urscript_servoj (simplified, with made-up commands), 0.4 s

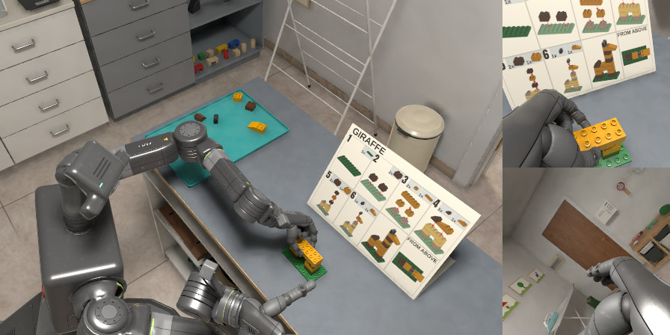R joints 77 19 13 133 -20 -101 77, 451 -447 423, 99 -11 6, -12 -99 10, 96, tips 15 -12 123, 21 106 124, 4 106 125, -13 107 122, -28 104 102. L joints 103 6 -86 85 49 -73 111, 604 -135 79, 14 -48 -86, -96 -28 -1, 15, tips 15 -26 124, 16 -67 125, 7 -45 63, -10 -43 55, -22 -42 51. Torso joints 161. Base. Camera 220 -716 1174, 24 62 -75, 94 -35 0
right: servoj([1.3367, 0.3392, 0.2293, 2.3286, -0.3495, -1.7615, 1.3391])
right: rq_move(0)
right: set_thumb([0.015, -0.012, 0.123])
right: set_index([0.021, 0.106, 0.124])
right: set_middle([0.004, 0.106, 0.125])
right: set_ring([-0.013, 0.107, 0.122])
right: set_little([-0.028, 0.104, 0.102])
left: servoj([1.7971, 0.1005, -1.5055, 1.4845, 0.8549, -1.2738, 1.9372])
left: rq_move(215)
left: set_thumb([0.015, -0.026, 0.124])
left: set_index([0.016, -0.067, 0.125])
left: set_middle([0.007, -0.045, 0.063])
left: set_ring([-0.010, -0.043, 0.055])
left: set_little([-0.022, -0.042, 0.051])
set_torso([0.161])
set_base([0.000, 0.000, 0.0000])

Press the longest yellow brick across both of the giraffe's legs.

left: servoj([1.7835, 0.1124, -1.5018, 1.4842, 0.8655, -1.2595, 1.9214])
left: rq_move(255)
left: set_thumb([0.017, -0.039, 0.121])
left: set_index([0.017, -0.054, 0.122])
left: set_ring([-0.011, -0.043, 0.055])
left: set_little([-0.021, -0.042, 0.051])
set_base([0.000, 0.000, -0.0001])
